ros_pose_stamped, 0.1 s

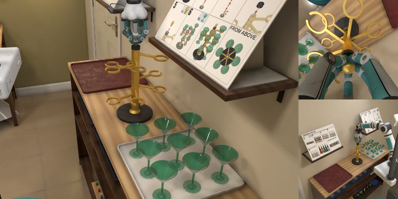R 636 93 1219, 5 1 -100, 98 17 5, 11, tips 0 -12 146, 12 -4 145, 8 11 146, -8 12 146, -13 -4 145. Base. Camera 417 -1045 1587, 21 85 -49, 97 -23 4
pose: {position: {x: 0.6361, y: 0.0933, z: 1.2187}, orientation: {x: 0.643, y: 0.766, z: 0.021, w: 0.016}}
gripper: {position: 0.0109}
thumb: {thumb_x: 0.0000, thumb_y: -0.0123, thumb_z: 0.1461}
index: {index_x: 0.0119, index_y: -0.0041, index_z: 0.1455}
middle: {middle_x: 0.0079, middle_y: 0.0110, middle_z: 0.1461}
ring: {ring_x: -0.0083, ring_y: 0.0118, ring_z: 0.1458}
little: {little_x: -0.0127, little_y: -0.0039, little_z: 0.1454}
base: {forward: 0.0000, left: 0.0000, turn_left: 0.000}

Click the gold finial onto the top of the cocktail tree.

pose: {position: {x: 0.6360, y: 0.0937, z: 1.2071}, orientation: {x: 0.643, y: 0.766, z: 0.018, w: 0.013}}
gripper: {position: 0.0000}
thumb: {thumb_x: 0.0000, thumb_y: -0.0009, thumb_z: 0.1395}
index: {index_x: 0.0010, index_y: -0.0009, index_z: 0.1387}
middle: {middle_x: -0.0040, middle_y: -0.0038, middle_z: 0.1344}
ring: {ring_x: 0.0014, ring_y: -0.0029, ring_z: 0.1352}
little: {little_x: 0.0001, little_y: 0.0019, little_z: 0.1370}
base: {forward: 0.0002, left: -0.0001, turn_left: 0.000}
